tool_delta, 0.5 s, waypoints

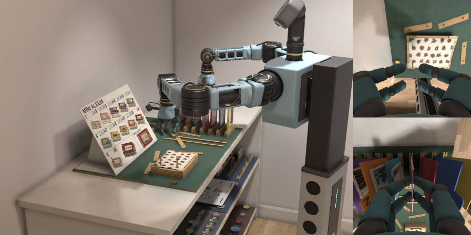R 145 680 2309, 0 100 0, 93 0 -36, 0, tips 19 -5 130, 19 6 130, -19 6 130, -19 -5 130. L -37 678 1789, 0 100 0, 36 0 93, 21, tips 19 19 109, 19 -18 109, -19 -18 109, -19 18 109. Base. Camera 1669, 0 32 95, 100 0 0

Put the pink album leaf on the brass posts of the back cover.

R490500458499499501500t500524484i500464472m500464472r500535473 L500500500500500500499t500500500i500500500m500500500r500500500 B500500500
